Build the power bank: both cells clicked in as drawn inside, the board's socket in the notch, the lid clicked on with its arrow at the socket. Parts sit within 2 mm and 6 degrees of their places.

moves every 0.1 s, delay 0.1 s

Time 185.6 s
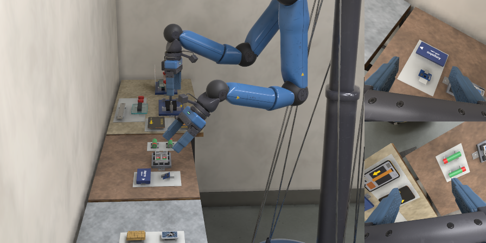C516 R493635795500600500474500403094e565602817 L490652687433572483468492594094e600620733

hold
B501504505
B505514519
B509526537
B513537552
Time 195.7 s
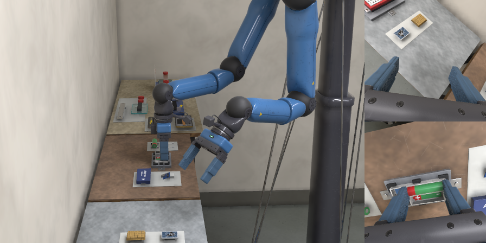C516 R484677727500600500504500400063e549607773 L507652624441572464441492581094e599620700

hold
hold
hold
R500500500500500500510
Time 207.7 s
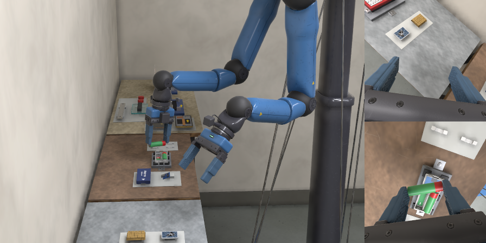C516 R477668738490599499582509557063e553611780 L508652624441572464441492581094e599620700

R502499482504460496500
R502500483503461496500
R502502484502463496500
R502504487501467497500
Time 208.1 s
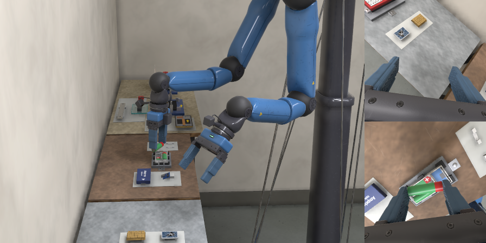C516 R478669730496600500535502594063e548608775 L508652624441572464441492581094e599620700

R501505491500473498500
R501507495500481498500
R500506498500488499500
R500504500500494499500
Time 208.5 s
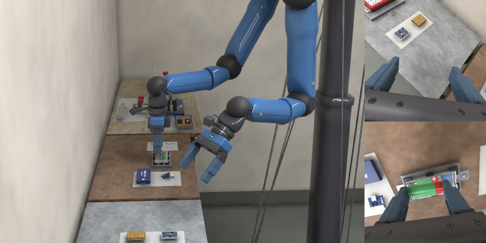C516 R479671727500600500500500600063e545605772 L508652624441572464441492581094e599620700

hold
hold
hold
R500501500
R500503500
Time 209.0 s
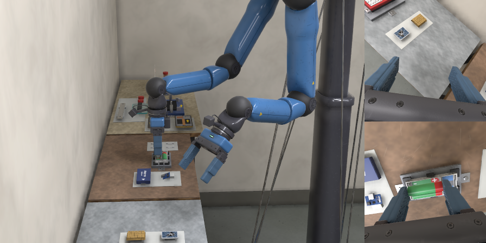C516 R479672727500600500496500600063e544604771 L508652624441572464441492581094e599620700

R500504500
R500505500
R500505500
R500505500
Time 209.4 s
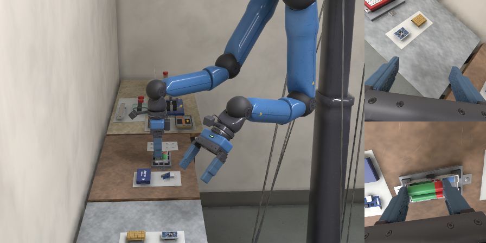C516 R478674727500600500497500600063e544604771 L508652624441572464441492581094e599620700

R500505500
R501505500
R501506501
R501508501501499500500
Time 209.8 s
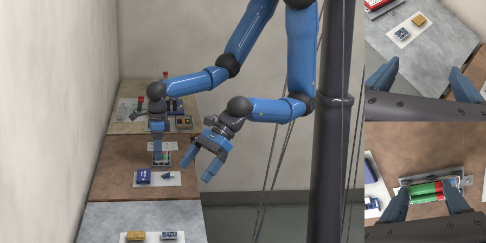C516 R479676727500600499497501600063e544604771 L508652624441572464441492581094e599620700

R502510501
R502510502500500500500
R503510502
R503512502
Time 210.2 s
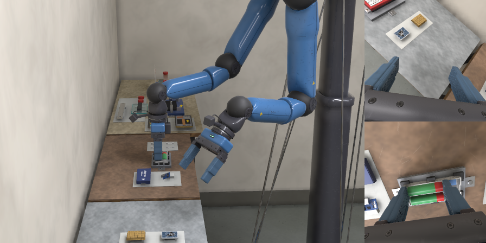C516 R479677727499600499496501600063e544604771 L508652624441572464441492581094e599620700

R504515503
R499500500500500499500
R500500500
hold
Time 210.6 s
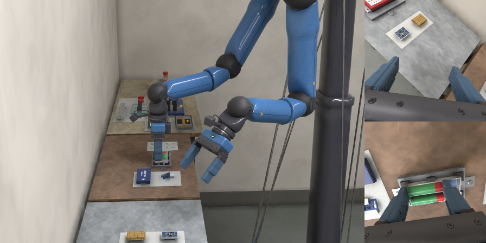C516 R478677727499600499496501600063e544604771 L508652624441572464441492581094e599620700

hold
hold
hold
hold
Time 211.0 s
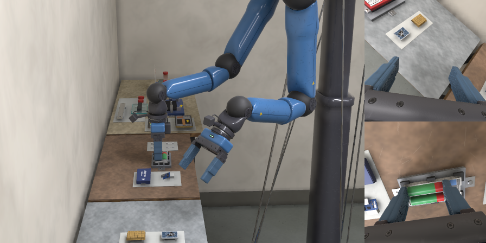C516 R479677727499600499496501600063e544604771 L508652624441572464441492581094e599620700

R500500500501500499510
hold
hold
hold
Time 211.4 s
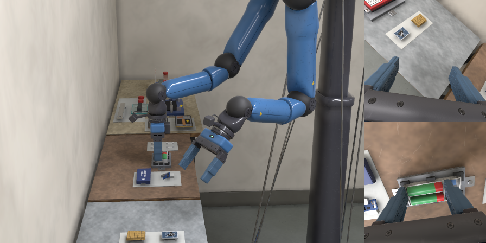C516 R479677727500600500496500600073e544604771 L508652624441572464441492581094e599620700

R501498500 L500500501499501499460
R501495500 L499501504497504497460
R500491501 L498501508495509495460
R500486504500501501500 L496502513491515491500
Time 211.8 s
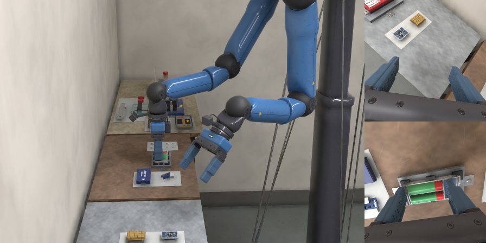C516 R479676727500600500496500600073e544604771 L507652625442573465445496583094e599620700

R501482510500502502500 L494504517487521487460
R502481518500504502500 L493505522484526485460
R502482527500506503500 L492505524483529484468
R503486537500508505500 L492505525483531483500
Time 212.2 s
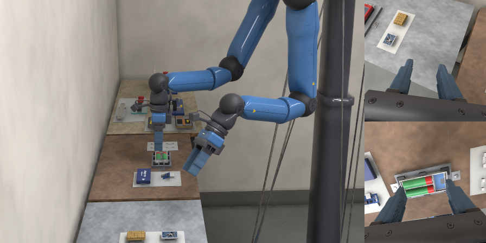C516 R479668733497600500501500600073e548607775 L505654633445577468478523595038e600620699

R504490544500510506500 L491505525484532483500
R505492547500511507500 L491505525485533484500
R505492547500511507500 L492506525485533485500
R504492547499510506500 L492506525485533486500
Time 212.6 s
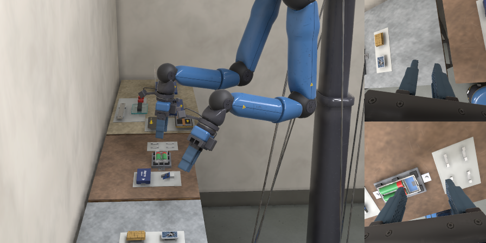C516 R481663752487599501516501599073e558614785 L501657644451583474532545583028e599620697

R504492547499510506500 L492506524486534486500
R504492547499510507500 L492505524487534486500
R504492547499510507500 L491505525487535487500
R504492547498510507500 L491505525488535487500
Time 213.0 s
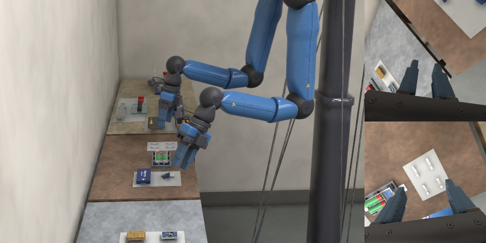C516 R483660772478597501530506595073e570619794 L497659655457588479576548544028e597621695

R504491547498511507500 L492506525489535488500
R504491547498511506500 L492506524489536489500
R504492544498509506500 L492506524490537489500
R504494538498508506500 L492505525491537489500
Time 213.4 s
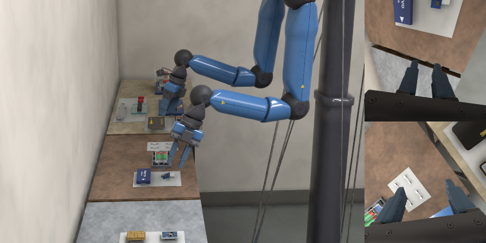C516 R485656793468595501544513589073e580620799 L494662666464592484593535489028e593621693

R503495530498507505500 L491505525491537490500
R502496520499504503500 L491506524492537491500
R501498512500502501500 L492506524493538492500
L492505525493538492500
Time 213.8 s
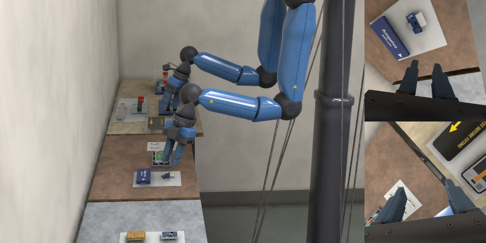C516 R486654805462593502550519585073e585621801 L490664677470595491575517436028e586621692

L492506524493538493500
L491506523495537494500
L492507522496534494500
L493507518497528496500
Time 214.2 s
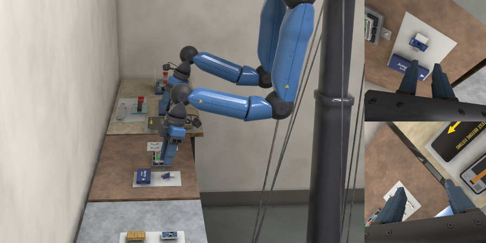C516 R486654805463593502550518584073e585621801 L486667687477597497530504405028e580620692

L495508512498520498500
L497507507499511499500
L499505503500504499500
L500502501500501500500
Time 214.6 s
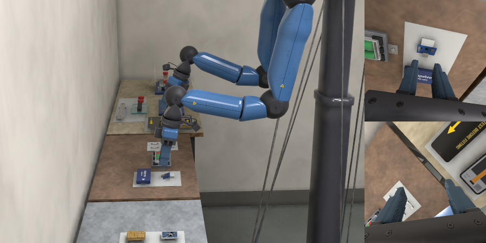C516 R486654805463593502550518584073e585621801 L484671692480598500504500400028e576619693

L500500500
hold
hold
L499503500
L499507500
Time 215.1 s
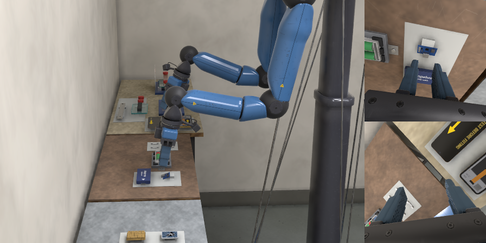C516 R486654805463593502550518584073e585621801 L484671693480598500504500400028e576619693

L498513500
L497517500
L497517500
L497514500
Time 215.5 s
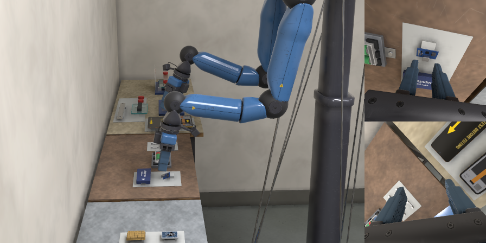C516 R486654805463593502550518584073e585621801 L483676693480598500504500400028e575619693

L498509500
L500505500
L500502500
hold
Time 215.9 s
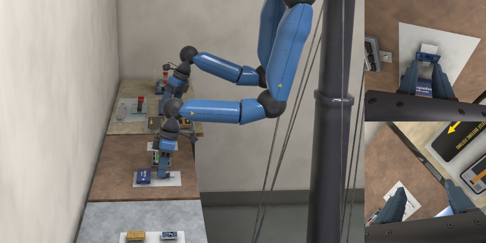C516 R486654805463593502550518584073e585621801 L482681693480598500504500400028e574619693

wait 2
L501500500
L501500500500501499496
hold
L500500500500500500500
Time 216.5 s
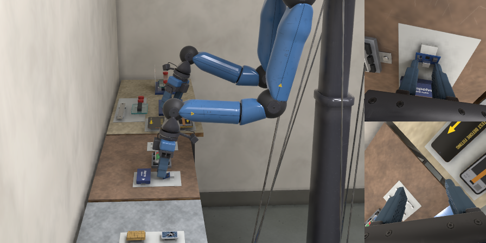C516 R486654805463593502550518584073e585621801 L482681693480598500503500400028e574619693

hold
hold
L500500500500500500496
hold
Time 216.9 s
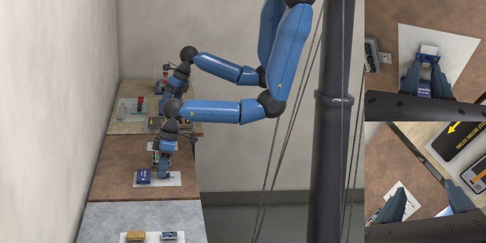C516 R486654805463593502550518584073e585621801 L482681693480598500503500400024e574619693

L500500500500500500496
hold
L500499500500500500496
hold
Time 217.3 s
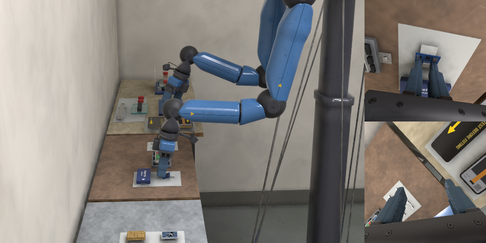C516 R486654805463593502550518584073e585621801 L482681693480598500503500400016e574619693

L500500500500500500497
hold
L500500500500500500497
L500499500500500500497
L501495500500501500497
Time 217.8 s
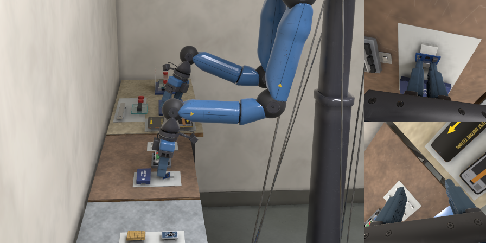C516 R486654805463593502550518584073e585621801 L482681693480598500503500400012e573619693

L501490500500502500497
L500485503501505500497
L500481507502509500497
L499481516502516500497
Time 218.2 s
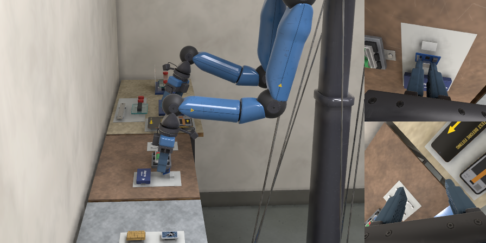C516 R486654805463593502550518584073e585621801 L482676694480598502497501400012e574619693

L499484525503524500497
L499490534505531502497
L498495541506535503497
L498497545506537505497
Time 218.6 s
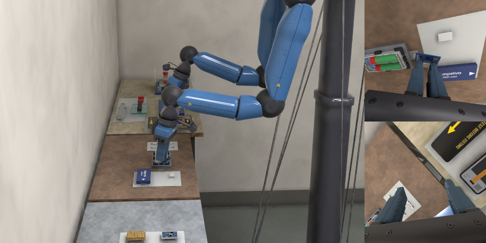C516 R486654805463593502550518584073e585621801 L482671706482597515459506409012e573619693

L499498546506538507497
L499499545507538509497
L499499544507537511497
L499500543507535512497
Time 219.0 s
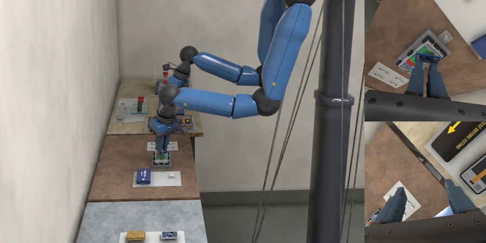C516 R486654805463593502550518584073e585621801 L481670726485593533416506447012e570618695

L499501539507532513497
L499503530506526512497
L500505521505519509497
L500505511503512506505
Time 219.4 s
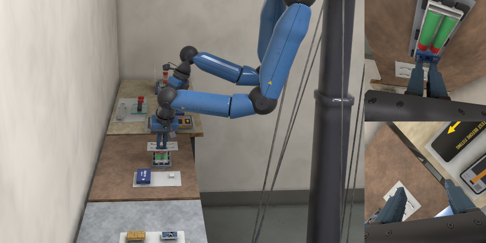C516 R486654805463593502550518584073e585621801 L481671741487587548401492488012e567617697

L500505504501506503500
L500503501501502501500
hold
hold
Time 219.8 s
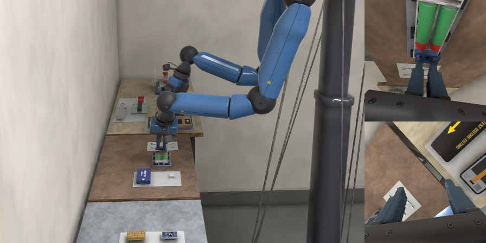C516 R486654805463593502550518584073e585621801 L481673743488585551401488496012e566617698

L500502500
L500504500
L500504500
L500505500
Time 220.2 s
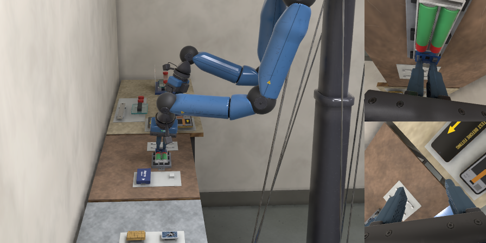C516 R486654805463593502550518584073e585621801 L481674743488585551401488496012e566617698

L501505500
L501503499
L501502499
L502501499500500499500
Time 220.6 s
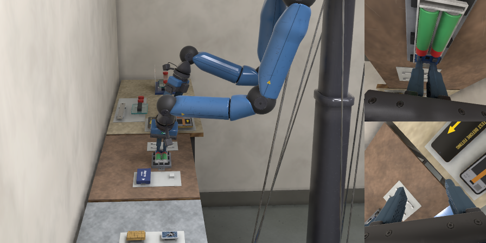C516 R486654805463593502550518584073e585621801 L481676743488585551401488496012e566617698

L501501500500500496500
L500501500500500494500
L500501500500500493500
L500502499500500493500
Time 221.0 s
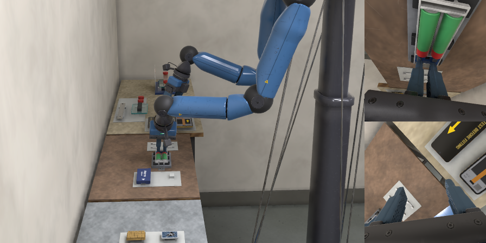C516 R486654805463593502550518584073e585621801 L481676743493586551400494496012e564616698

L500503500
L500503500500500498500
L500501500
hold
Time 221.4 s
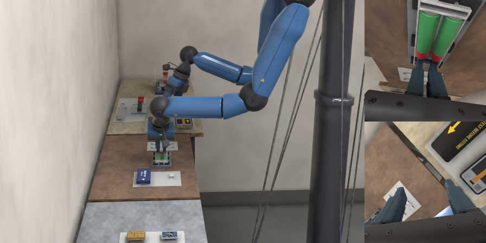C516 R486654805463593502550518584073e585621801 L481677743498586552400500496012e560615699

hold
L500501500500500500510
L500501500500500500506
hold
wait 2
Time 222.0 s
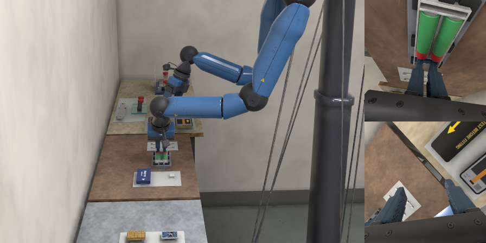C516 R486654805463593502550518584073e585621801 L481677743498586551400500496019e560615699

hold
hold
L500496500
L500492500
L499487497499500500500
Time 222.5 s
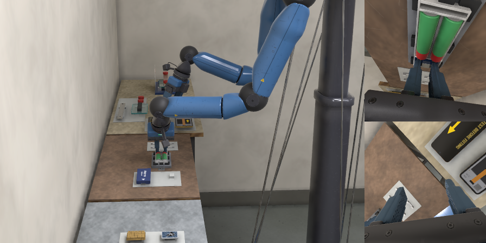C516 R486654805463593502550518584073e585621801 L481677743498586552400500496018e560615699

L499483493498500500540
L497483485495500500540
L494486476493500500540
L491491466490500499540
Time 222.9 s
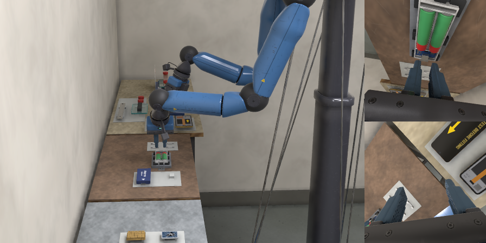C516 R486654805463593502550518584073e585621801 L480671739498588548400500496018e560615698

L489496458488500499532
L488498454487500499500
L489500453486500499500
L489499453486500500500
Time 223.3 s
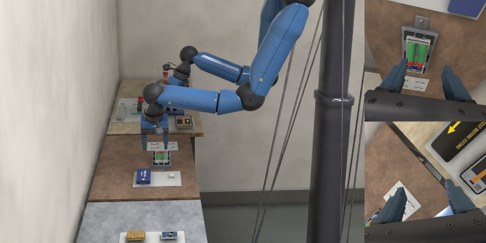C516 R486654805463593502550518584073e585621801 L476668722499594533400500496064e556613696

L489499454486500500500
L489501455486500499500
L490502458487500499500
L492503466490501500500
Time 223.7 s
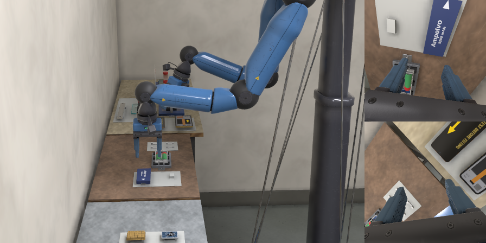C516 R486654805463593502550518584073e585621801 L471668702500599513400500496064e551611693

L494505474492500500500
L496505485495500500500
L498504493497500500500
hold
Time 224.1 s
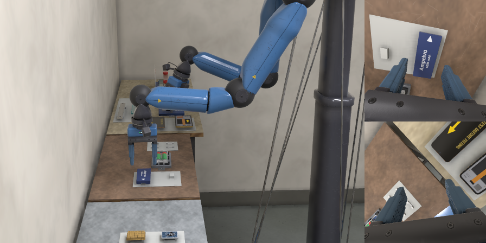C516 R486654805463593502550518584073e585621801 L468670690500600501400500496064e548609692

L500501500
hold
hold
L501503500
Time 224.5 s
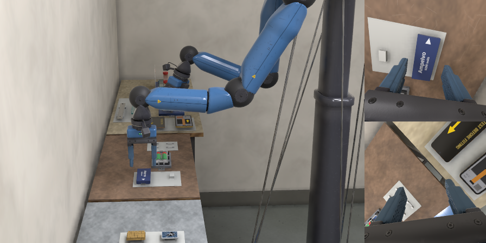C516 R486654805463593502550518584073e585621801 L467671689500600500400500496064e547609692

L501508500
L501513500
L500517501
L500517501
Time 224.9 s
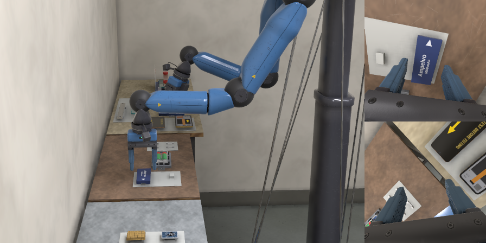C516 R486654805463593502550518584073e585621801 L468675689500600500400500496064e547609692

L501515500
L501510500
L500505500
L500502500
